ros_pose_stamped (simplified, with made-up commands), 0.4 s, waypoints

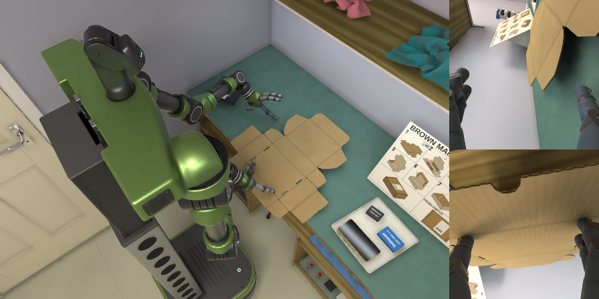R 407 -15 776, 71 0 -71, 5 100 6, 126, tips 0 -76 145, 12 74 147, -12 74 147. L 667 192 860, 40 -91 -9, -4 8 -100, 126, tips 0 77 145, 12 -76 146, -12 -76 146. Base. Camera -48 -636 2121, 25 52 -82, 82 -57 -11
right_pose: {position: {x: 0.4071, y: -0.0147, z: 0.7759}, orientation: {x: 0.034, y: 0.923, z: 0.016, w: 0.383}}
right_gripper: {position: 0.1261}
right_thumb: {thumb_x: 0.0000, thumb_y: -0.0756, thumb_z: 0.1453}
right_index: {index_x: 0.0115, index_y: 0.0740, index_z: 0.1469}
right_middle: {middle_x: -0.0115, middle_y: 0.0737, middle_z: 0.1467}
left_pose: {position: {x: 0.6674, y: 0.1920, z: 0.8600}, orientation: {x: -0.151, y: 0.722, z: -0.662, w: 0.137}}
left_gripper: {position: 0.1261}
left_thumb: {thumb_x: 0.0000, thumb_y: 0.0765, thumb_z: 0.1449}
left_index: {index_x: 0.0115, index_y: -0.0759, index_z: 0.1455}
left_middle: {middle_x: -0.0115, middle_y: -0.0759, middle_z: 0.1455}
base: {forward: 0.0000, left: 0.0000, turn_left: 0.000}

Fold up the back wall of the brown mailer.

right_pose: {position: {x: 0.4070, y: -0.0148, z: 0.7737}, orientation: {x: 0.033, y: 0.924, z: 0.017, w: 0.381}}
right_thumb: {thumb_x: 0.0000, thumb_y: -0.0749, thumb_z: 0.1458}
right_index: {index_x: 0.0115, index_y: 0.0740, index_z: 0.1459}
right_middle: {middle_x: -0.0115, middle_y: 0.0736, middle_z: 0.1468}
left_pose: {position: {x: 0.6716, y: 0.1878, z: 0.8524}, orientation: {x: -0.150, y: 0.722, z: -0.662, w: 0.136}}
left_thumb: {thumb_x: 0.0000, thumb_y: 0.0749, thumb_z: 0.1456}
left_index: {index_x: 0.0115, index_y: -0.0739, index_z: 0.1465}
left_middle: {middle_x: -0.0115, middle_y: -0.0739, middle_z: 0.1465}
base: {forward: -0.0001, left: 0.0001, turn_left: 0.000}
